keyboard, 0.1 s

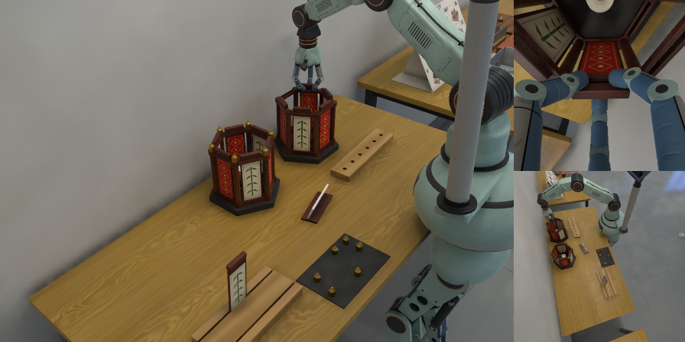R 143 864 1679, 4 100 2, -72 1 69, 21, tips 0 -22 147, 19 9 147, -11 6 146. Base. Camera 1069, -3 59 81, 100 4 0

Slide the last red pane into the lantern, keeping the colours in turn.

> x15
